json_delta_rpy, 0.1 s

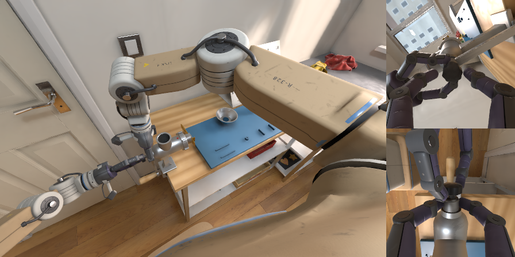R 427 -40 137, 0 7 -100, 100 -2 -1, 17, tips 0 -16 145, 0 18 146. L 429 -11 133, 0 -100 0, 48 0 -88, 38, tips 0 28 146, 0 -27 146. Base. Head -29 49. Camera 89 -37 622, 57 -32 -75, -49 -87 0

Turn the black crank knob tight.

{"right": {"grip": 0.02}, "left": {"position": {"x": -0.3, "y": -0.4, "z": -0.7}, "rotation": {"roll": 0.0, "pitch": 9.7, "yaw": 0.1}, "grip": 0.25, "thumb": {"thumb_x": 0.0, "thumb_y": -6.4, "thumb_z": 0.7}, "index": {"index_x": 0.0, "index_y": 7.0, "index_z": 0.0}}}
